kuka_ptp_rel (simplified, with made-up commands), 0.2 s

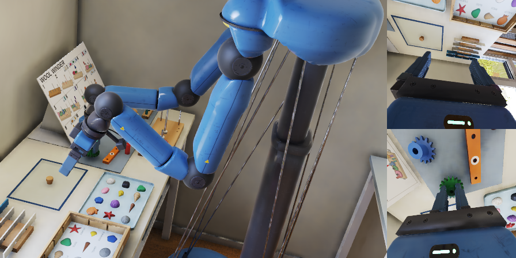R joints -16 24 65 0 -89 -64, 562 -80 49, 1 0 -100, -98 18 -1, 21. L joints 13 2 129 6 -106 -10, 483 285 247, 43 0 -91, 0 100 0, 94. Torso joints 706. Base. Camera 31 1371 1071, 10 -86 -50, -97 -20 15

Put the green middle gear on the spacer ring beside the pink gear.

R: PTP_REL {A1 2.25, A2 -5.76, A3 11.90, A4 0.01, A5 -5.99, A6 -1.73}
R: GRIP(0.3)
L: PTP_REL {A1 -0.03, A2 0.03, A3 -0.06, A4 -0.02, A5 0.01, A6 0.01}
